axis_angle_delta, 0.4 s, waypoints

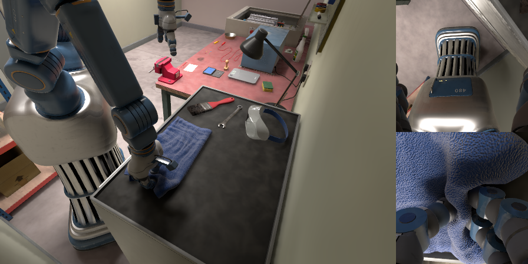R 266 -492 26, 4 4 -100, -74 -67 -5, 8, tips 0 -16 116, 15 15 119, -15 13 121. L 443 -61 223, 0 0 -100, 0 -100 0, 115, tips 0 72 116, 15 -71 117, -15 -71 117. Camera 248 -847 510, 29 67 -68, 93 -36 5

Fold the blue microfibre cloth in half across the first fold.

right position: 0.3 0.3 0.1; rotation: 0.39 0.89 0.26 0.2; gripper: 0.0; thumb: 0.0 0.7 -0.3; index: 0.0 -0.9 -0.1; middle: 0.0 -0.8 -0.2
left position: 0.1 -0.1 0.0
